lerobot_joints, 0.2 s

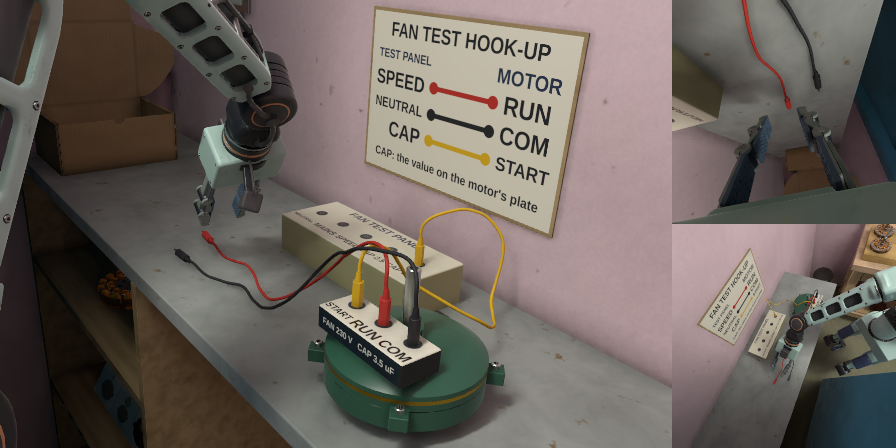R joints 0 24 -11 103 61 39 82, 651 36 77, 53 40 -75, -67 74 -8, 44. Torso joints 255. Base. Camera -208 -305 429, 91 18 -38, 21 -98 5
{"j1.pos": 0.0, "j2.pos": 24.1, "j3.pos": -11.4, "j4.pos": 102.5, "j5.pos": 61.0, "j6.pos": 38.7, "j7.pos": 81.9, "grip.pos": 32, "t1.pos": 255.0, "forward.pos": 0.0, "left.pos": 0.0, "turn_left.pos": 0.0}

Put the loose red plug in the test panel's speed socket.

{"j1.pos": 2.3, "j2.pos": 26.9, "j3.pos": -9.4, "j4.pos": 100.8, "j5.pos": 66.4, "j6.pos": 40.5, "j7.pos": 80.2, "grip.pos": 32, "t1.pos": 255.1, "forward.pos": -0.1, "left.pos": 0.0, "turn_left.pos": 0.0}
